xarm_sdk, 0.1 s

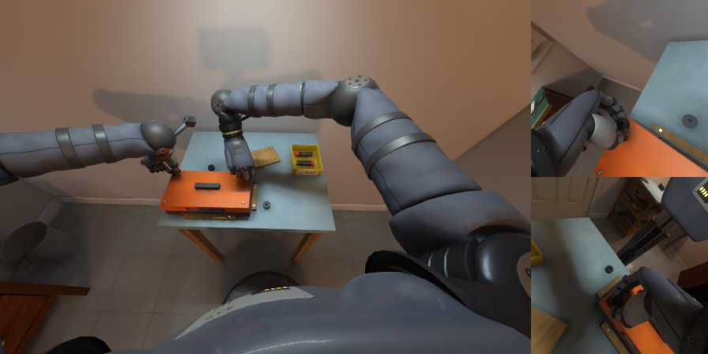R 478 -41 85, 8 1 -100, -99 -11 -8, 18, tips 15 28 124, 23 61 125, 6 61 125, -10 40 62, -21 39 56. L 544 196 86, -6 -5 -100, -71 -70 8, 18, tips 16 -29 124, 24 -62 125, 6 -62 125, -10 -40 63, -21 -39 57. Base. Head -14 55. Camera 120 -18 562, 56 -14 -82, -24 -97 0
right.set_servo_cartesian([477.9, -41.2, 84.8, -175.4, 0.0, -83.4])
right.set_gripper_position(158)
right.move_thumb(14.6, 28.3, 123.7)
right.move_index(23.2, 60.8, 124.8)
right.move_middle(5.6, 61.3, 125.1)
right.move_ring(-10.0, 39.8, 62.2)
right.move_little(-20.8, 39.0, 55.8)
left.set_servo_cartesian([544.4, 196.2, 85.5, 175.6, 0.2, -45.8])
left.set_gripper_position(161)
left.move_thumb(15.6, -28.9, 124.3)
left.move_index(24.0, -62.3, 125.2)
left.move_middle(6.5, -61.9, 124.9)
left.move_ring(-9.8, -40.2, 62.9)
left.move_little(-21.2, -39.4, 56.7)
base.move(0.0, 0.0, 0.0)
head.move(-13.9, 54.9)

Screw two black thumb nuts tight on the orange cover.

right.set_servo_cartesian([477.8, -40.7, 84.7, -175.4, 0.0, -112.3])
right.set_gripper_position(29)
right.move_thumb(16.6, 42.2, 120.3)
right.move_index(22.3, 54.0, 122.6)
right.move_middle(5.8, 53.0, 121.7)
right.move_ring(-10.0, 39.9, 59.5)
right.move_little(-20.3, 39.5, 53.9)
left.set_servo_cartesian([544.9, 195.8, 85.4, 175.6, 0.2, -74.5])
left.set_gripper_position(24)
left.move_thumb(16.1, -43.9, 119.8)
left.move_index(22.5, -53.7, 122.7)
left.move_middle(5.9, -55.3, 122.3)
left.move_ring(-9.8, -40.2, 60.6)
left.move_little(-20.2, -40.4, 54.7)
